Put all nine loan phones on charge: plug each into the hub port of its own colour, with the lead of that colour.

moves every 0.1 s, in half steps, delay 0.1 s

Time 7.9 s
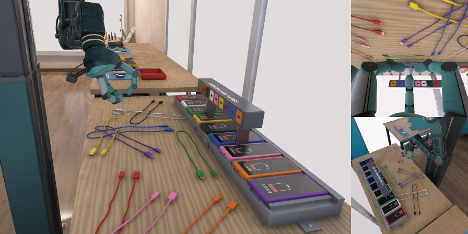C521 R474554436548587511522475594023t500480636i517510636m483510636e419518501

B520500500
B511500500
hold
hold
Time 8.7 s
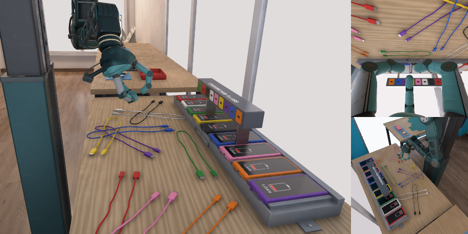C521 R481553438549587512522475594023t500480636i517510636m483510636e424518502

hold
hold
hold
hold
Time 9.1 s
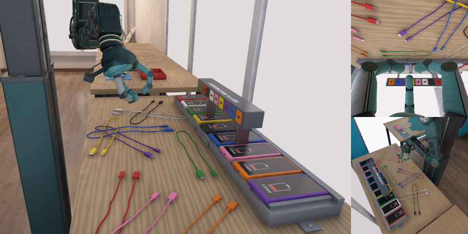C521 R481553438549587512522475594023t500480636i517510636m483510636e424518502

R517506513502500506500
R535510528504500511500
R551516542505502515500
R556520552506502517500
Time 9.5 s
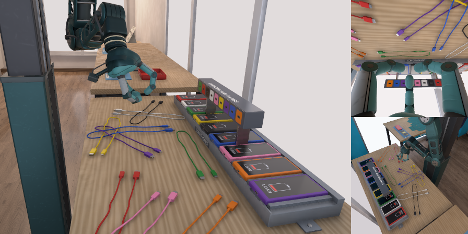C521 R485555442544589513523475594023t500480636i517510636m483510636e419520493

R557526565505502515500
R553530579503502514500
R542536589501502510500
R532540597498502507500
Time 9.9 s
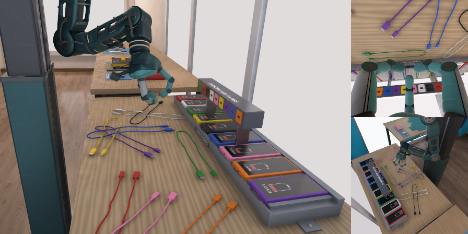C521 R496561456534593514528475593023t500480636i517510636m483510636e420522478

R521542596497502503500
R513544597496500501500
R509548592497500499500
R506552589497500499500
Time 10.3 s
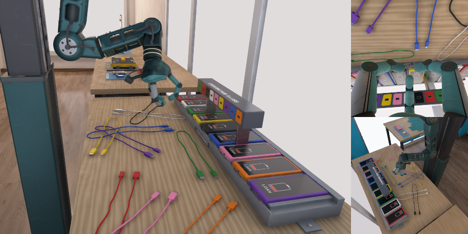C521 R500570476532594510530479593023t500480636i517510636m483510636e425523469

R500560572497500497500
R494568551496500495500
R491564529497500497500
R494548513
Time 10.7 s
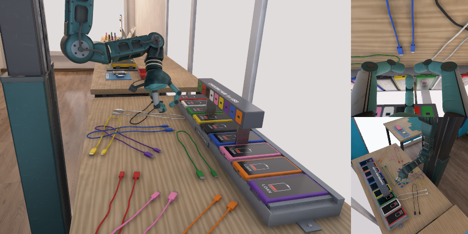C521 R500583489535593506530482594023t500480636i517510636m483510636e430524467

R497526503
R500510500
hold
hold
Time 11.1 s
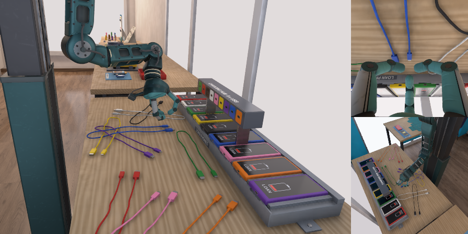C521 R500588490535593506530482594023t500480636i517510636m483510636e430524467

hold
R500514500
R500530500500498500500
R500538500
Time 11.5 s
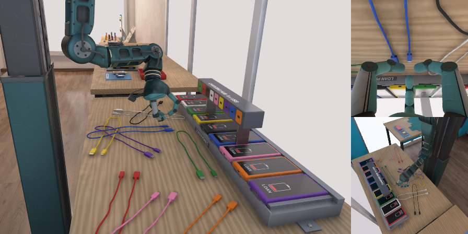C521 R500591490535594507529482594023t500480636i517510636m483510636e430524467

R500534500
R500528500
R498520501
R498510501
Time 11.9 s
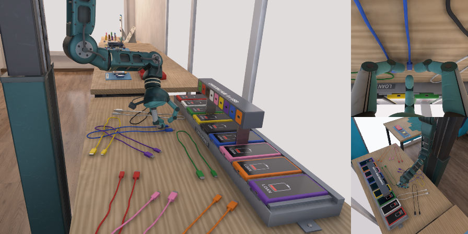C521 R500597490535593507529482594023t500480636i517510636m483510636e431524467

hold
R500500500
hold
Rt500503500i498499500m502499500
R500502500t500505500i496498500m504498500
Rt500505500
R500502500t500504500i496498500m504498500
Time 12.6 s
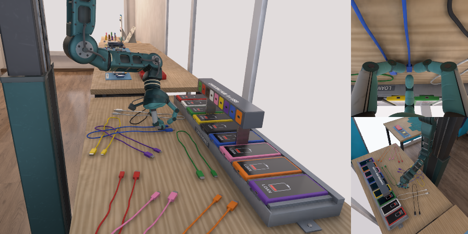C521 R499598490535594507529482594018t500484636i515509636m485509636e431524467

Rt500504500i496498500m504498500
Rt500499500i499500500m504498500
Ri500500499m504498500
Rm504498500
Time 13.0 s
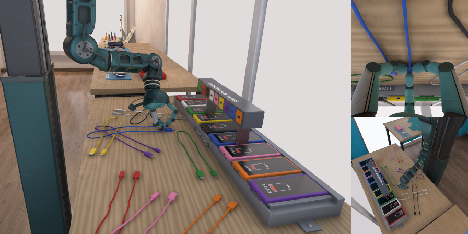C521 R499598490535594507529482594012t500485637i514508637m489506636e431524467

Rm504498500
R502502499499500504500m504497500
R502502499499500509500m504497500
R500506500496500514500t500503498i496498498m503498498
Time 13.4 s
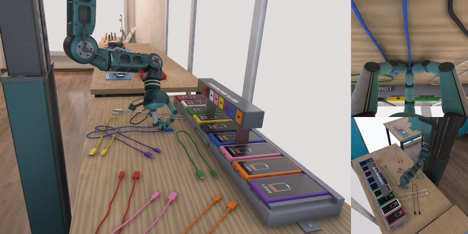C521 R500598490533594507529483594010t500484637i514508636m493504636e433524469

R498508501496500518500t500507496i492495495m506497495
R497510499496500518500t500509494i488493492m509495492
R497510499497500516500m507496495
R500504500498500511500t500509494i488493491m502499499
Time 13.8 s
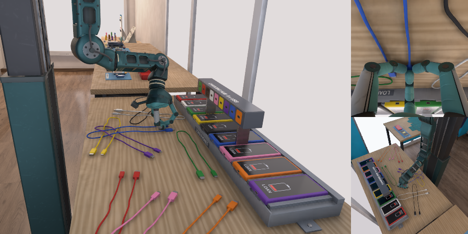C521 R500599490522597504531489594004t500485636i514508636m500500630e437525472

R500498500i488493492m501499499
R500490500
R499482498t500508495i490494493m500500501
R497476499t500505497i493496496m496502503
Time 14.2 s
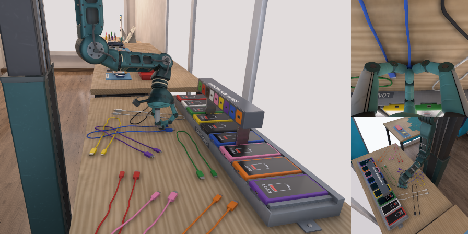C521 R499598490519598504532490594005t500485637i513508636m502499629e438525472

R498474501i495497496m495503504
R500480500
R500486500m498501502
Ri493496496m501500500
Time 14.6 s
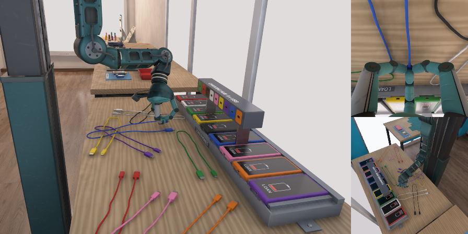C521 R499593490519598504531490594005t500485637i514508637m498501632e437525472

Rt500506496i492495494m502499498
hold
Ri491495494m501499499
R502496499i492496495m500500501
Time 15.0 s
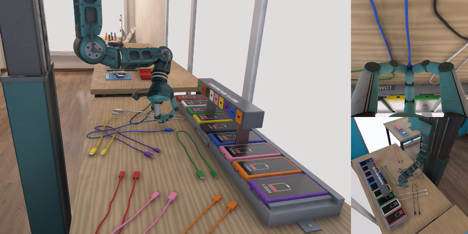C521 R499592490519598504532490594004t500485637i514508637m499500631e437525472

R501480497503500497500t500508495i489494492m502499499
R501462491507500495500
R505456465506498492500m503498498
R510458437502498489500t500508494m502499498
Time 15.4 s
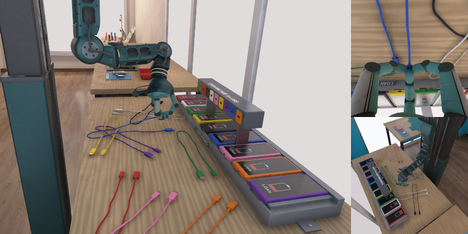C521 R500586487522597507531486594004t500485637i514508637m501500631e434524470

R513466415502500489500t500509494i488493491m502499498
R516472406500500489500t500511492i485492488m504498496
R521480402499498490500t500512491i483491486m505497495
R525488402495498493500t500514489i482490484m506496494
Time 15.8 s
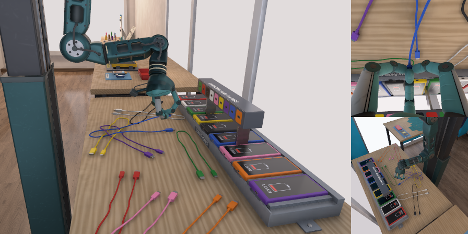C521 R503580468529595509529483594007t500485637i514508637m504498628e426523472

R530498403496498499500t500516488i480489482m506497494
R535508407496498506500t500517487i478488480m505497496
R543522422496498508500
R547532439496500508500m501499500
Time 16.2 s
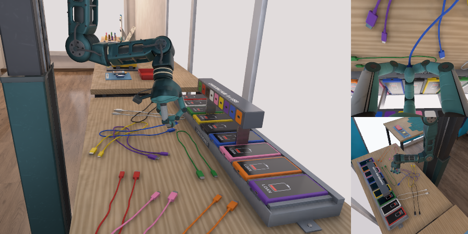C521 R510581449527596507527485595011t500486637i514508637m510494622e435524475

R549538464498500505500
R545536484
R540526499
R531512504
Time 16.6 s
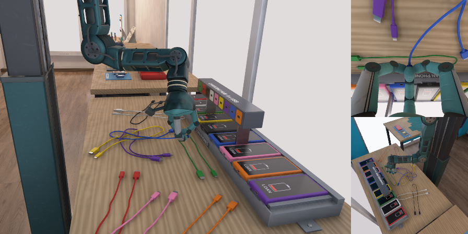C521 R519589445524597507527487595011t500486637i514508637m510494623e446525473

R518504504t500514489i481490484m497502503
Rt500510492i486492489m493504507
Rt500508494i488494492m491505508
hold
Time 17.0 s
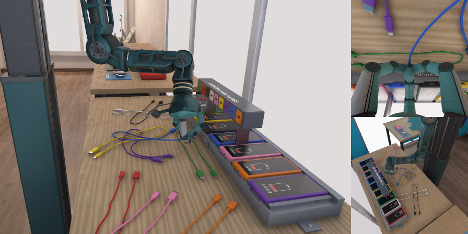C521 R522589445525597506528487595008t500485637i514508637m505497628e448524472

Rm497502503
hold
hold
hold
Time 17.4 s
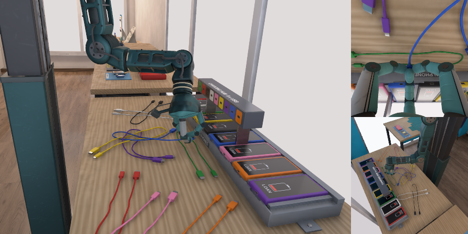C521 R521589445525597506528487595006t500485637i514508637m503499629e448524473

hold
hold
hold
hold
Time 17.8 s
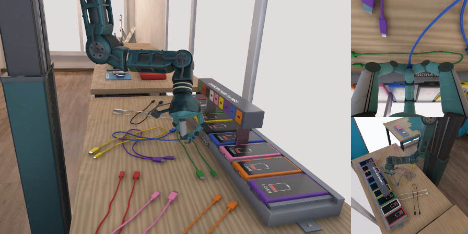C521 R521589445525597506528487595006t500485637i514508637m503499629e448524473

hold
hold
hold
hold
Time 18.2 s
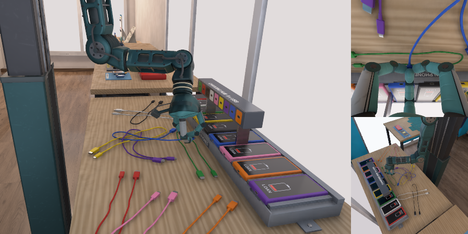C521 R521589445525597506528487595006t500485637i514508637m503499629e448524473

hold
hold
hold
R504500499
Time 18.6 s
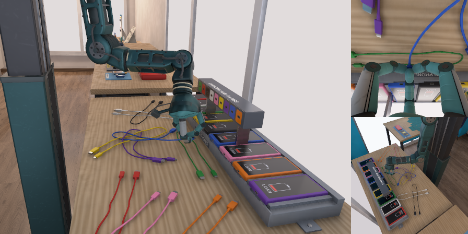C521 R521589445525597506528487595006t500485637i514508637m503499629e448524473

R519498493498500505500
R536498487497500510500
R547500484496500512500
R550500485496500514500
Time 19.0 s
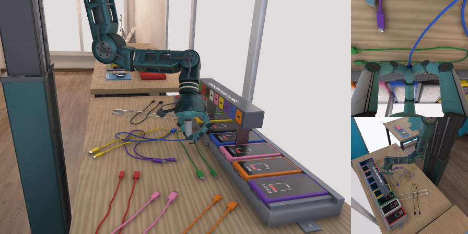C521 R527589443519598504528490595006t500485637i514508637m503499629e457523471

R544498491497500510500
R534498499498500505500
R522500503
R516498503
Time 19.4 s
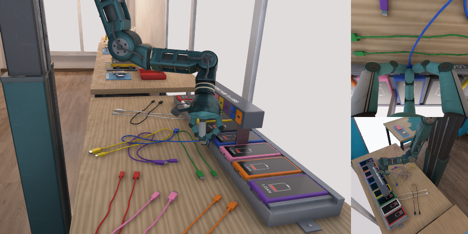C521 R535589442514599503529493596006t500485637i514508637m503499629e467520469

R509498501
R506500500t500509493i487494490m500500499
Rt500511492i485493488m502499497
Rt500512491i483491486m504498496
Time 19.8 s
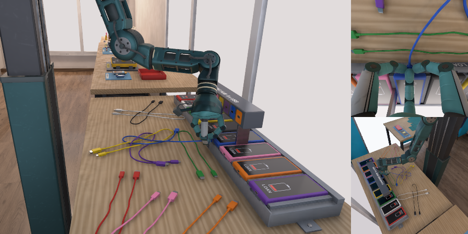C521 R535589442514599503529493595006t500485637i514508637m503498628e468520469

Rt500514489i481490484m505497495
Rt500515488i479489482m506497495
Rt500517486i477488479m506497495
Ri477488479m503498497
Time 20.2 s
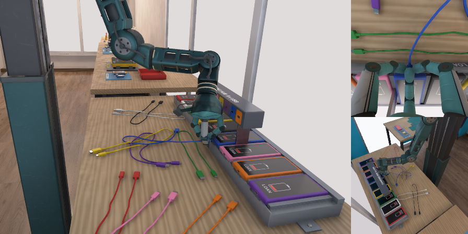C521 R535589442514599503529493595010t500486637i514508637m509495623e468520469

Rt500521482i473485472m506496494
R507498502t500522480i471484469m506497494
Ri471484468
Rt500523479i471484468m502499499
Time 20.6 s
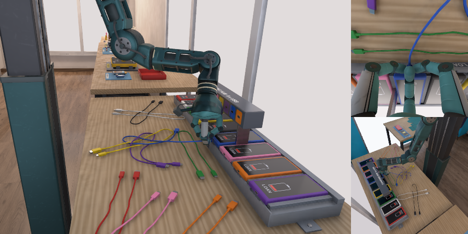C521 R535589442514599503529493595015t500486637i514508637m515492617e468520469

hold
Ri471484468m499500503
R510500503
R511500502i471484468m500500501
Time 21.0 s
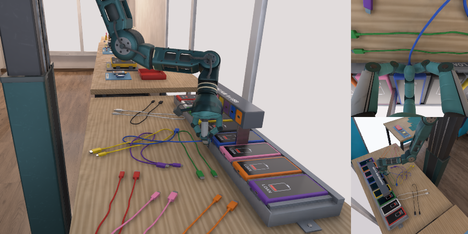C521 R535589442514599503529493595015t500486637i514508637m515491619e469520469

R514498504i471484468m501500498
R518498504
R521498505
R523498505i471484468m500500501
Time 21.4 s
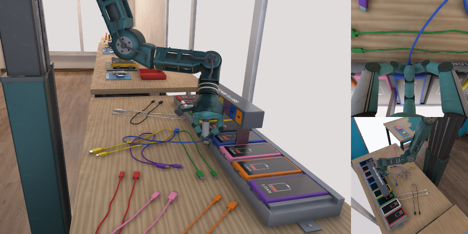C521 R537589442514599503529493595015t500486638i514508637m515491618e470519469

Rt500523478i471485469
R511498502
R504498501
R495500498
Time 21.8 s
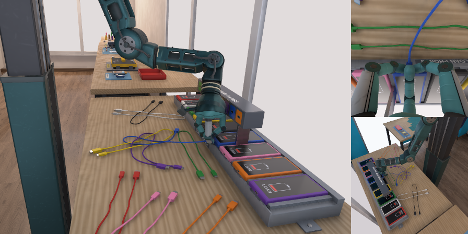C521 R538589443514599503529493596015t500486638i513508637m515491619e471519469

R488500496t500523477i471485469m500500499
Rt500521479i473486473m498501501
Rt500519482i475487477m496502504
Rt500521479i473486473m498501502
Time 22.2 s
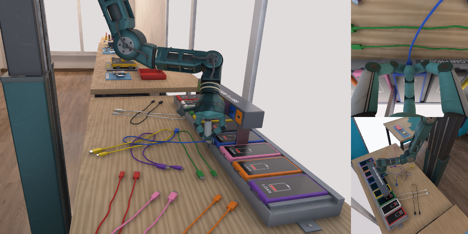C521 R538589443515599503529493596014t500486638i513508637m514492620e470520469

Rt500523477i471485469m502499498
R493500498t500516487i480490483m502499497
R498500501t500503498i496498498m501500499
R503500501500500500500t500499500i501500500m498501501
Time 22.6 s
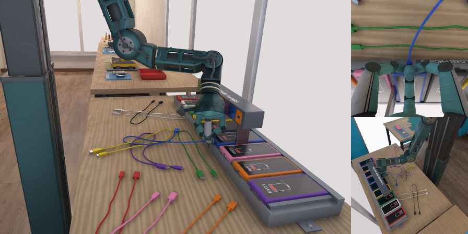C521 R538589443515599503529493596015t500485638i513508637m515492619e470519469

R502500499501500496500t500498500m497502502
R495498498503500490500t500497500i502501500m497502502
R477490495504500486500t500497500i503502500m497502501
R464476494504500482500t500494499i507504500m487507507
